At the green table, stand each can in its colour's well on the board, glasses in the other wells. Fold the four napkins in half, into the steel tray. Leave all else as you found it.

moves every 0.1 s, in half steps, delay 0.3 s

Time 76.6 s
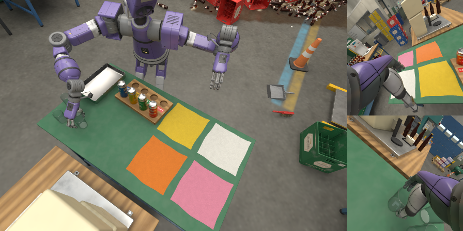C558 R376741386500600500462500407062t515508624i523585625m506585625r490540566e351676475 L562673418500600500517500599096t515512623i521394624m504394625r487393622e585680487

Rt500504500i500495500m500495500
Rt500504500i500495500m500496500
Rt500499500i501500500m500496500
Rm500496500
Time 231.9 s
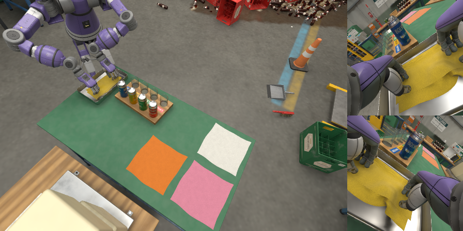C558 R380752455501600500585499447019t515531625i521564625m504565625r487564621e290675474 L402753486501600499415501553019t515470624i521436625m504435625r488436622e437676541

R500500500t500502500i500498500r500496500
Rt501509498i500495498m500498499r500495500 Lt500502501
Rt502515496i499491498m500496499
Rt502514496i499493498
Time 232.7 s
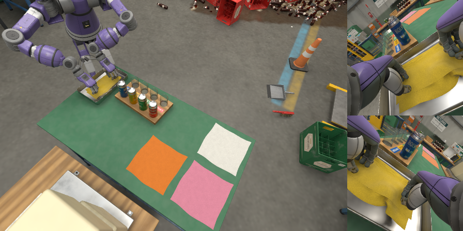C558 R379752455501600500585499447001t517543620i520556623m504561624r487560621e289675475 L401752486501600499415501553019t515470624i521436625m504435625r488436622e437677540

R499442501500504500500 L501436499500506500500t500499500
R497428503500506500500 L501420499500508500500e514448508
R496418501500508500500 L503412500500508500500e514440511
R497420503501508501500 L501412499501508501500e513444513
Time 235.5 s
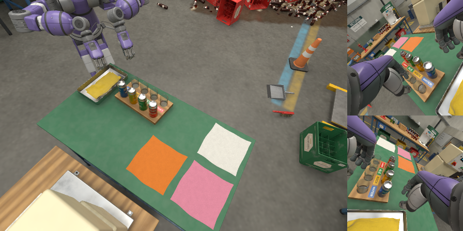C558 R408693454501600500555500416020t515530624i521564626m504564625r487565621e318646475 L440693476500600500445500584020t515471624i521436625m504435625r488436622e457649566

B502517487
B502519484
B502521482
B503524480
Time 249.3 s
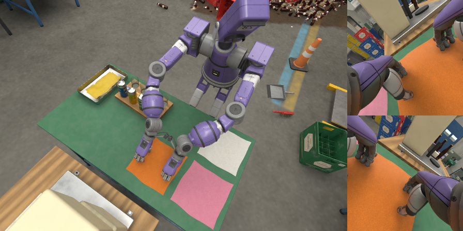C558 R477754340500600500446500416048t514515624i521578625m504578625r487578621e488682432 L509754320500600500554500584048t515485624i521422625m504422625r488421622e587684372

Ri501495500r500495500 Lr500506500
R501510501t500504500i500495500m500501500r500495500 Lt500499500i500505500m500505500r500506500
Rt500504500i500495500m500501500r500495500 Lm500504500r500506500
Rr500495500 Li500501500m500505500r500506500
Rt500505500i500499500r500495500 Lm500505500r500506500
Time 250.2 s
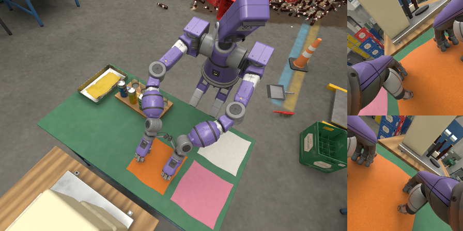C558 R477753340500600500446500416042t515520624i521575626m504578625r487567621e488682432 L509754319500600500554500584042t515484625i521423626m504433625r488434622e587684372

R499510501t500506500r500495500 Lm500505500r500506499
Rt500507500r500495500 Lm500505500r500506500
Rt501506499i500497499m500499500r500509500 L500512500i500501500m500505500
Rt501514497i500491499m500496500r500512500 Lm500505500r500505500
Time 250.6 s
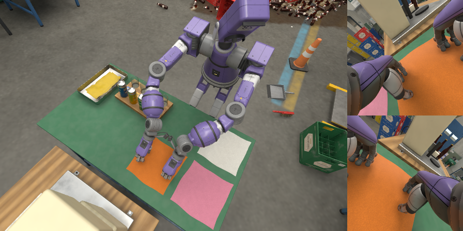C558 R477753340500600500446500416041t515521625i521576626m504578625r487561622e488682432 L509754319500600500554500584039t515484625i521423626m504438625r488442622e587684372

R499508499t502522494i500487498m500493499 Lm500505500r500506500
R499508499t502523494i500488498r500504500 Lm500505500
Rt501515495i500491498m500492499r500499500 Lm500505500r500504500
Ri500495499m500493499r500497500 L503510503t501491499i500502500m500501499r500489500
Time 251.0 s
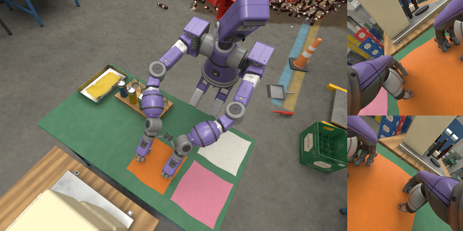C558 R477753340500600501446501416031t515528624i521570625m504577625r487568622e488682432 L509754319500600500554500584036t515484625i521423625m504444625r488448622e587684372

R500500500500500500500t498488505i500502502m500502501r500495500 L500500500500500500500t501482497i500507499m500503498r500489500
Rt498487506i500502502r500495500 Lt502475495i500512498m501506497
Rt499490505i500501502r500495500 Lt501478495i500513498m501507498r500498500
Rt500499502i500497501r500495500 Lt501485496i500510498m500507498r500502500
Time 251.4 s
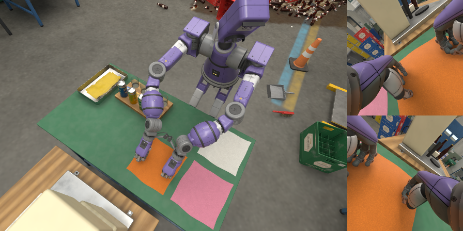C558 R476754340500600500446500416004t517547618i521560623m504571624r487568622e488682432 L509754319500600500554500584031t515481624i521424626m504446625r487447622e586684372

Rt500503500i500496500r500495500 Lt500492498i500507499m500506499r500505500
Rt500504500i500495500r500495500 L500502500t500495499i500506499m500506499r500506500
Rt500505500i500494500r500495500 Lt498514505i500493502m500495502r500502500
Ri500495500r500495500 Lt498509505i500497502m500494502r500504500
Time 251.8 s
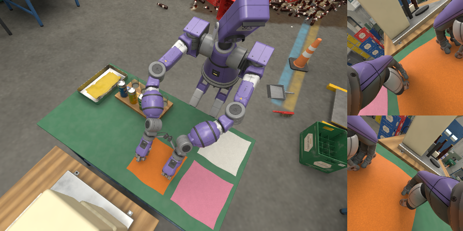C558 R476753340500600500446500416018t515535624i521561626m504575625r487561622e488682432 L509753319500600500554500584000t517457619i521439623m504454623r488443622e587684372

Rt500504500i500493500r500495500 Lt498506504i500498502
Rt500505500i500493499r500495500 Lt499498501
Rt500506500i500492498r500494500 Lt500495500i500503500
Ri500493498r500494500 Lt500495500i500504500m500501500
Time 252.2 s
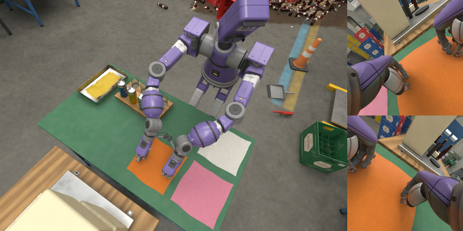C558 R476753340500600500446500416011t515540625i521556626m504576625r487555622e488682432 L509754319500600500554500584006t515465624i521437625m504451625r487448622e587684372

Rt500505499i500496499r500498500 Li500504500m500504500r500504500
R500502500t501503499i500497499m500499500r500508500 L500498500t500506500i500499500m500490500r500492500
R500496503t500490501i500509502m500503500r499518502 L503492503t500513500i500493500m500483500r500486500
R500490503t501478501i500526501m500509500r499528501 L504490504t500518500i500487500m500479501r500480501
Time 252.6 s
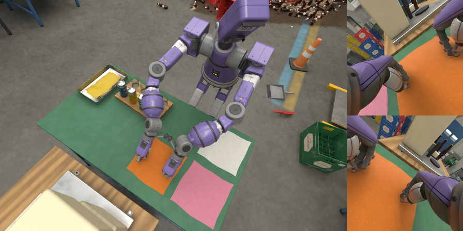C558 R477753340500600500446500416006t514543625i521552626m504576625r487549622e488682432 L509754319500600500554500584000t515460624i521441625m504450625r488450622e587684372

R500492503t501466500i502535500m500513500r500528500 L503492503t500519500i500484500m500482500r500483500
Rt500470498i499527498r502519499 Lt500519500i500482500m500483500r500484499
Ri499516498r501512499 Lt500518500i500482500m500482499r500482499
Rr501508499 L500502500t500513500i500487500m500486500r500486500
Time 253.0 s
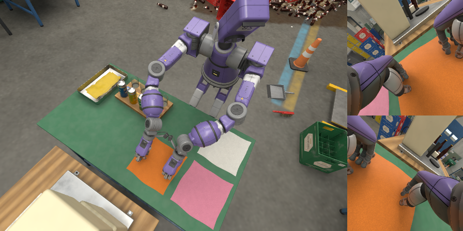C558 R477752340500600500446500416029t515530626i522566628m504581625r486570623e487681433 L509752320500600500554500584026t515473624i521433625m504433626r487434623e588683371

Ri500502499r500505499 Lr500489500
R500500500
hold
hold
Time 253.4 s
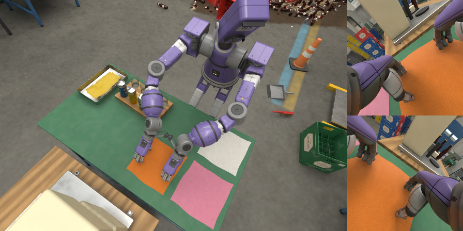C558 R477752340500600500446500416068t515506624i521588626m504589625r488588622e487681433 L509752320500600500554500584065t515493624i521413625m504413625r487415622e588683371

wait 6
R500504500 L500504500
R500508500 L500508500
hold
hold
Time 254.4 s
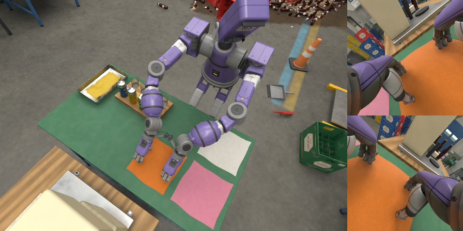C558 R477752340500600500446500416068t515505624i521588625m504589625r488589622e487681433 L509752320500600500554500584068t515495624i521412625m504411625r487411622e588683371

hold
R500500500
R500504500 L500504500
R500508500 L500508500
R500508500 L500510500
R500510500 L500510500
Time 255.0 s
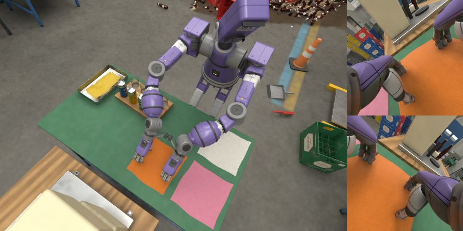C558 R477753340500600500446500416068t515505624i521588625m504589625r488589622e487681433 L509753320500600500554500584068t515495624i521412625m504411625r487411622e588684371

R500510500 L500510500500498500500
L500512500
Rm500501501
R500512500t501500500
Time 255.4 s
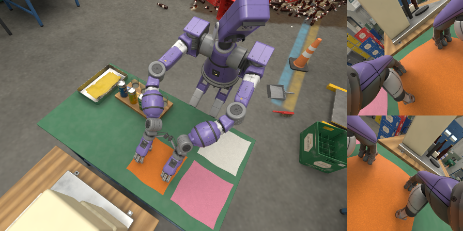C558 R477754340500600500446499416068t515505624i521588625m504588625r488589622e488682433 L509754320500600500554500584068t515495624i521412625m504412625r487411622e588684372

Rm500502501
R500510503 L500510500
Rt501501501
R500510500 Lm500499501
Lt501500500
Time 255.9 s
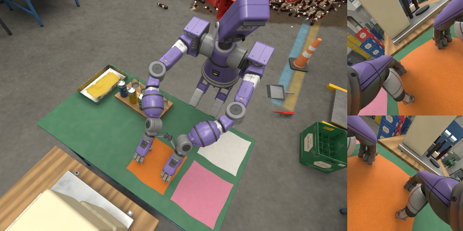C558 R477754340500600499446499416069t514504624i521588625m504587625r488589622e488682433 L509754320500600500554501584068t514495624i521412625m504412625r487411622e587684372

hold
Rt501502500i500496500m500497501r500496500 Lt501495500i500504500m500504500r500503500
Rt501508499i500495500m500495500r500495500 Lt501494500i500505500m500505500r500505500
Rt501509499i500495500r500495500 Li500506500
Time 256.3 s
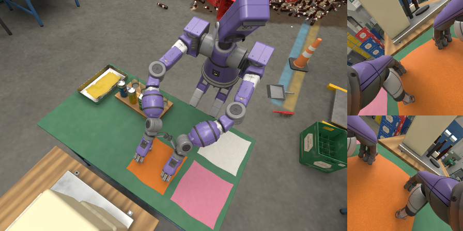C558 R477754340500600500446500416068t514505625i521588625m504588625r488589622e488682433 L509754320500600499554501584068t514495624i521412625m504412625r487411622e587684372

Rt500504500i500495500m500495500r500495500 Lt501494500i500505500r500505500
Rt500505500i500495500m500499500r500495500 Lt501494500i500505500r500505500
Rt501511500i500494500m500497500 Lt501494500
R500510503t502529495i499486498m500491499 Lt501494500i500502500m501500500
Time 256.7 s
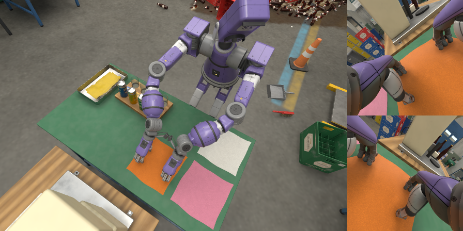C558 R477754340500600500446499416062t515508624i521584625m504587625r488585622e488682433 L509754320500600499554501584065t514494624i521416625m504412625r487415622e587684372

Rt504544488i499478496m501486498r500499500 Lt500493500
Rt504544486i499478495m501484498r500496500 Lt501496500m500501500
Rt502522492m500485498r500491500 Lt501479499i500511499m500506500r500501500
Rt499499502i500495499m500489499r500488500 Lt503463493i500520497m500511499
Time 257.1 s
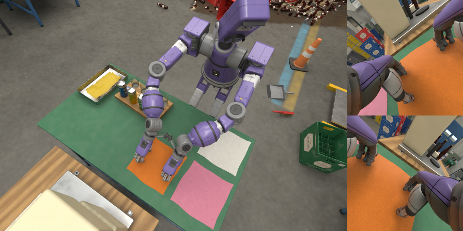C558 R477754340500600500446500416053t515514624i521576625m504586625r488580622e488682433 L509754320499600499554501584062t515493624i521420625m504413625r487420622e587684372

R499508501t498490506i501499501m500493500r500489500 Lt504453487i499526494m500514498r500502500
R500508500t498487507i501501502m500497502r500492500 Li499519495m500514498r500506500
R501510501t499488506i500502502r500495500 Lt501488496i500510498m500514499r500511500
Rt499491504i500504502r500496500 L504508501t499506504i500502501r500512500
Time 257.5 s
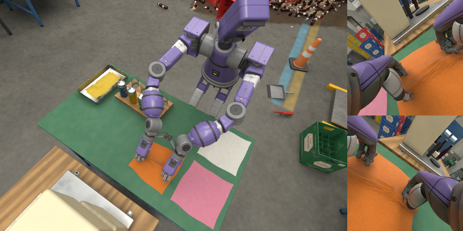C558 R477754340500600500446500416000t518550615i520559622m504570623r488572622e488682433 L509754320500600500554500584045t514482624i521429624m504416625r487421622e587684372

Rr500497500 L501510501t499511506i500500502m500505501r500510500
R500512503t500494502m500499501r500497500 Lt498512506i500499502m500503501r500507500
Lt499510504i500498501r500505500
Rt500494502 L504512501t499507502i501497501r500504500
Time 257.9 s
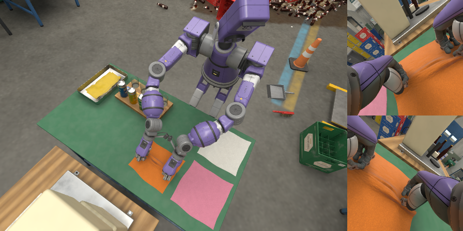C558 R476754340499600499446499416010t516538622i521559623m504568624r488563622e488682433 L509754320499600499554501584000t517452616i521443622m504429623r487431622e587685372

R501512504i500502501 Lt500506502i500497501
Rt500494502 L503512503t499506502m500501501
Lt499506502i500497501
R500510503r500499500 Lt499507502i500497501
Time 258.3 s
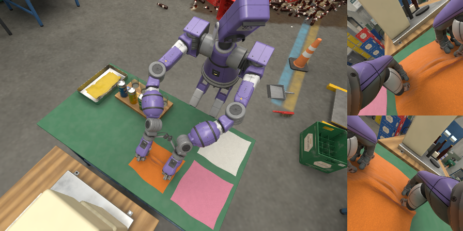C558 R476754340500600499446499416012t515537622i521560624m504567624r488560622e488682432 L509754319499600499554501584011t516463622i521442623m504431624r487438622e587685372

hold
L504512501
hold
Rt500495501
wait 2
Rt501501500i500498500m500497500 Lt500501500i500501500m500502500
Rt502514495i500491497m500493499 Lt501488496i500508498m500506499
Rt504528487i500483494m500489497 Lt503474488i500516494m501510497
R501512504t505532482i499480491m500486495 L503510503t504468483i499521491m501513496
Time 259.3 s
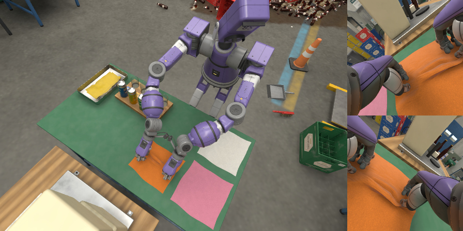C558 R476754340500600500446500416014t515535623i521561625m504568625r488559622e488682433 L509754319499600499554501584014t516465623i521440624m504431625r487440622e587685372

Rt504525485r500499500 L503510503t504476486m501513496r500502500
Rt505521487i499482492m500493498r500498500 Lt504480488i498517492m500508498r500503500
Rt501484507i503506502m500506504r500499500 L500510503t505484491i497518492m500505499r500504500
R501502499500500500500t501489507i502501502m500502504r500495500 L499502499500500500500t505483491m500506499
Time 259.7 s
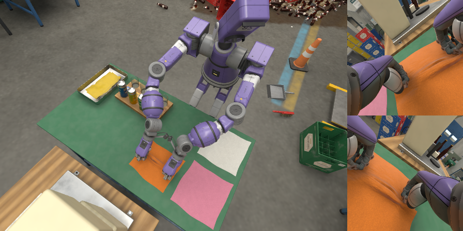C558 R476754340500600499446499416000t515549618i521555623m504559622r488559622e488682433 L509754319499600499554501584000t515452618i522446623m505438622r487440622e587685372

R507502496t500491506i499501502m500500503r500495500 Lt507482490i500520492r500503500
Rt500500502r500495500 L504502496t507480489i500520491m500507498r500503500
Rt501503501i500497501m500496501r500495500 Lt508479488i500521490m500508497r500503500
Ri500496500m500495500r500495500 Lr500503500
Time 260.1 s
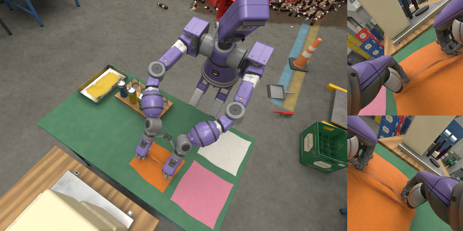C558 R476754340500600499446499416000t515542622i521556624m504559624r488557622e488682433 L508754320499600499554501584000t512448616i519447623m504442622r487443622e587685372

Rt502505500i500495500m500494500r500495500 Lt502511507i500499502m500500503r500505500
Rt501505500i500494499m500494499r500496500 Lt502510507i500500502m500501503r500506500
R501506501i500494499m500494500 L500502500t503508506i500501502m501502502
R500502500t502506499m500497499 L500500500t503503503i500504499m500505500
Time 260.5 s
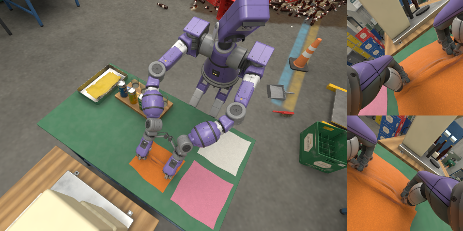C558 R477753340500600499446499416000t514542625i521554626m504556626r488551622e488682433 L509754319499600499554501584000t513447617i521450624m504443623r487447622e588685372

R501498501t504523491i498485494m501491496 L500498500t503500502m500506500
R501492501t506539480i497477489m502487493 L499492501t503498501m500506500
R500486500t508545473i497472485m502485492 L499486501m500507499
R500486500 L500486500t504488496i498507497m501507497
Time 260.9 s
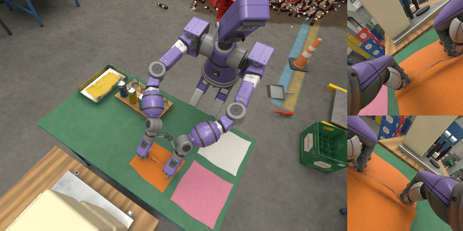C558 R477753339500600499447499415000t514543626i521552626m503551627r488547622e488682432 L509754319499600499554501584000t512454624i522449626m504444626r487452622e588684372

R500488500t508541475 L500488500t506471487i497516492m501511494
R500490500 L500488500t509457476i496524487m502515491
R500492500t502493501i499501500m501500499r500504500 L500492500t510457474i497524486m502516491
hold
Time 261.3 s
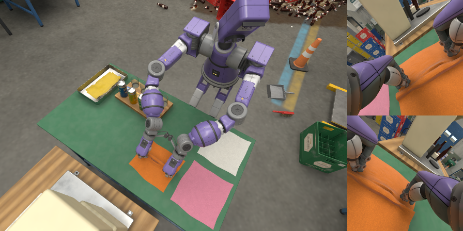C558 R477751340500600499446499416000t513550624i522550626m503550626r488547622e487680433 L509751319499600499554501584000t512456625i522452625m503448627r487453622e588683371

L500500500t503507501i500496501m501502498r500496500
Rt503509496i499492497m501496498
Rt503516493i499489496m500495498 Lt502507501m500502499
Rt502511495i500492497m500496498 Lt503492496i500504499m500506497
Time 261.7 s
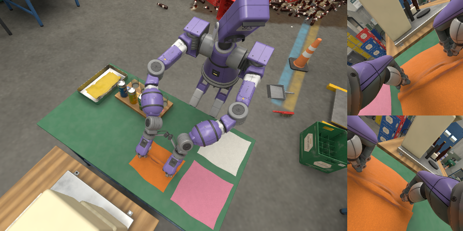C558 R477749340500600499446499416000t513546624i521552626m503551626r488549622e486679433 L509749319499600499554501584000t512449623i521454624m503448627r487453622e589682371

Rt502502499i500497499m500499500 Lt503490495
Rt501498500i500499500m501500500 Lt503498498i501500500m501503498
Rm501500500 Lt502504501i501496501m501501499
Rm500500499 Lt502502500i501497501m501502499
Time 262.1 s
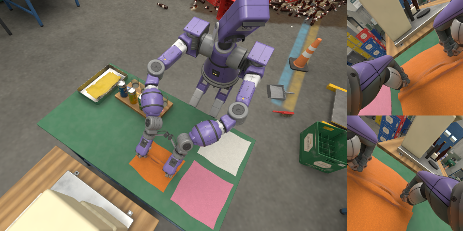C558 R477749340500600499446499416000t513547623i522551626m503551626r488551622e487679433 L509749319499600499554501584000t511454623i521452625m503447627r487449622e589682371

Rt501501499 Lt502499500
Rt501502499m499499500
R501500504t501500500i501500500m500501501r500502500 L503500503t501501500i502496501m500501499r500499500
R506500511t500492501i501508501m499508501r500508500 L507500510t501509501i502490502m499494500r500492500
R511500520t500482501i501516501m499511500r500516500 L513498518t501519501i502480502m499490499r500484500
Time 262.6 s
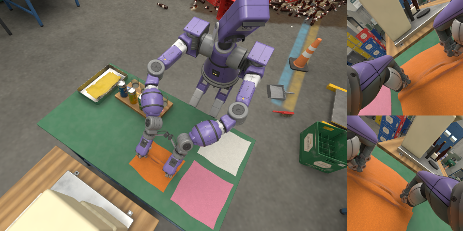C558 R477749340500600499446499416000t513544623i522551626m503551625r488551622e487679433 L509749319499600499554501584000t511455622i522453624m503447626r487449622e589682371

R517500528t500479501i501519501m500514500 L517498528t501523501i502479502m500486501r500486500
R520498534t501485500i499511499m501513500r500510500 L520498534t501516500i500483500m501486500r500491499
R520500537i499508499r500507500 L521498535t501508500i499491499m501491500r500494500
R519504535t501498500r500504500 L520502534501500499500i498496499r500496500e527490490
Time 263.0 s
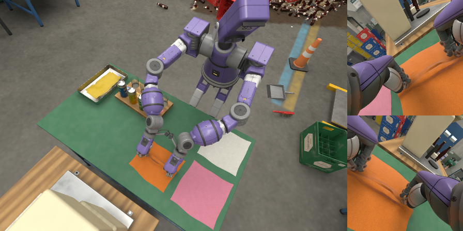C558 R478749342500600499446499416005t513537624i523556627m503557626r488558622e484678435 L510749321499600499554501584003t512462623i524446627m502443626r487442622e592682369

R517514531 L518514530t501500501e521494493
R514520523t500501500i499501499 L514520523i499500500
R507520513i499500499 L509520514i499500500
R501512504t501501500i499499499 L503512506t501499500m500501500
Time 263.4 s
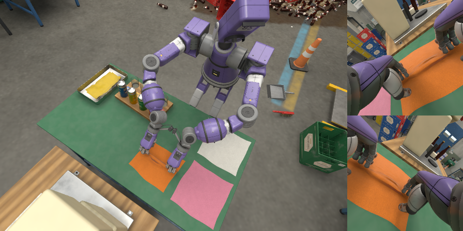C558 R483749349500600499446499416033t514523624i522570626m503570626r488570622e479677440 L515749329499600499553501584033t513478623i523430626m503429626r487431622e599680366

Lt501499500i499501499
R500502500 Lm501501500
Li499500500
hold
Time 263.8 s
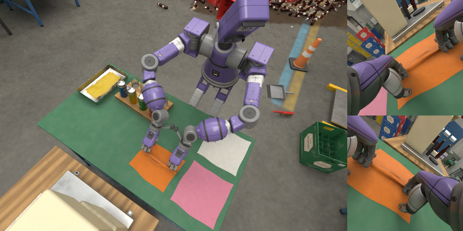C558 R484753353500600499446499416032t514523624i521570625m504570626r488570622e478678442 L517753332500600500554500584033t514477624i522430626m503429626r487430622e601681366

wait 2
R500502500 L500502500
L500504500
R500504500 L500504500
L500504500
R500504500m501500499
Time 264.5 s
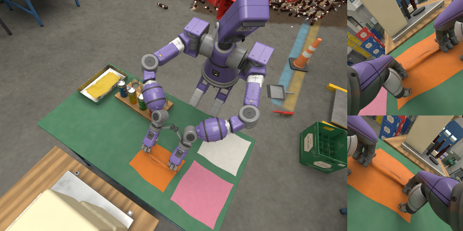C558 R484753353500600499446499416032t515523624i521570625m504570626r488570622e478678442 L517753332500600500554500584032t514476624i521430626m504430626r487430622e601681366

R501504501 L501504501
R504504504 L503504503
R506502508t500502500i500499500m500499500r500496500 L503504506
R507502513t501505499i500496499m500498499r500495500 L507506510
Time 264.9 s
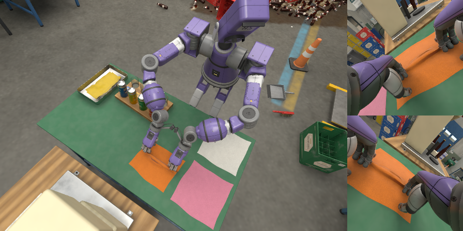C558 R484753353500600499446499416032t515523624i521570625m504570625r488570622e478679442 L517754332500600500554500584031t514476624i521430626m504430626r487430622e601682366

R509502517t501509498i500493498m500496499r500495500 L509504514m499501499
R511502520t501507499i500494499 L511504517
R513502521t500502500i500498500m500498500r500498500 L511504517m500503499
R514502520t500498501r500498500 L511504517
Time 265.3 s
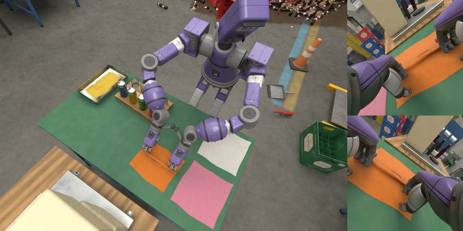C558 R485754354500600499446499416027t515527623i521570625m504569625r488567622e477678443 L517754333499600499554501584033t515476624i521430626m504428626r487430622e602682366

R513502521t499497501m500499501r500498500 L511504517i500503499
R513502521t499496501r500498500 L511504517
R513504521 L511504520t501501501i500504499m500499500
R513504521t500497501i500500501r500499500 L510504518
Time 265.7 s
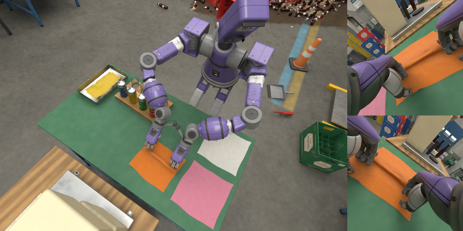C558 R488754358500600499446499416019t516533623i521566625m504567624r488564622e475678446 L519754336499600499553501584032t515476624i521428626m504430625r487430622e605682365

R511504520t500497501 L509504514
R510504516r500499500 L507504513t500505501i500499500
R507504513m500498500 L507504510t500506501
Rr500499500 Lt500507501
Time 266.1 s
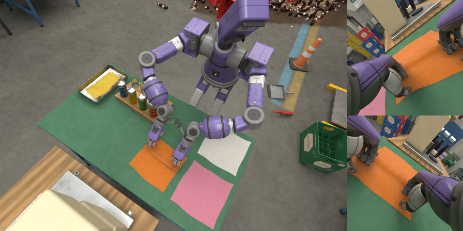C558 R491754363499600499446499416021t515530623i521565625m504567625r488562622e474678448 L522754339500600499553501584027t515473624i521431625m504430625r487430622e607682365

Rr500499500 Lt500507501
Rt500499500 Lt500508501
hold
R501500501 L501500501500502500500t500509501i500499500r500499500
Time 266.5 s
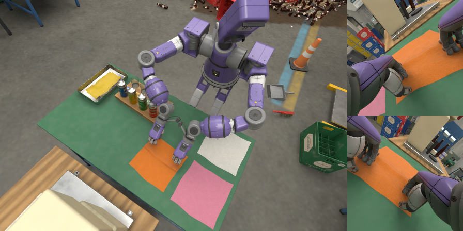C558 R492753365500600499446499416023t515529624i521568626m504565625r488561622e473678449 L523754341500600499554501584028t515473624i521430625m504430625r487430622e608682365

R501490501501502499500t500497500i500499499m500502500r500504500 L501488501500504500500
R496476493501506499500t500496500i500502499m500504500r500509500 L497476494500504500500
R486464480503506500500t500495500i500504500m500505500r500510500 L487466482500506500500t500499500
R480470469503506500500 L479470470500506500500t500496499
R474484458500504500500 L474484460500504500500t500495499
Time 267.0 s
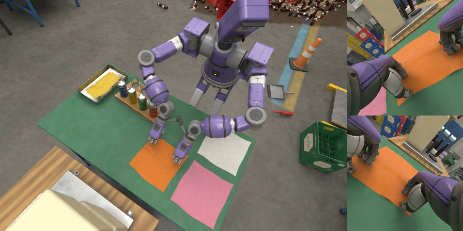C558 R492752365500600499445500416024t515527624i521567625m504566625r488562622e473678449 L523752341500600500555500584037t515482625i521430625m504430625r487429622e609681364

R472496452500504500500 L472496455500504500500e465494507
R470500453500504500500 L472500455500504500500
R472502455 L470500453500504500500
R470508456499504501500 L472506455
